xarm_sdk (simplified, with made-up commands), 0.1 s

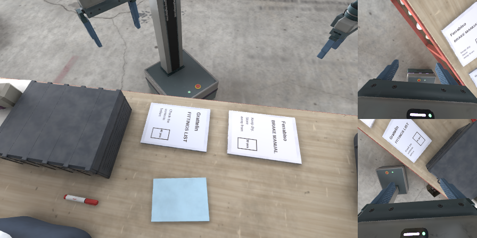R 402 -455 1117, 0 0 -100, 0 -100 0, 110. L 742 196 928, 6 -11 -99, 0 -99 11, 90. Camera 868 -562 1433, -40 23 -89, 58 81 -5
right.set_servo_cartesian([402.1, -455.4, 1117.1, -179.9, 0.1, 0.1])
right.set_gripper_position(850)
left.set_servo_cartesian([742.4, 196.3, 928.2, 173.8, -3.5, 0.6])
left.set_gripper_position(695)

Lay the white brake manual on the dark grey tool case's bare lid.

right.set_servo_cartesian([402.0, -456.0, 1116.4, -179.9, 0.0, 0.1])
left.set_servo_cartesian([769.2, 113.5, 916.0, 160.9, -9.2, 4.6])
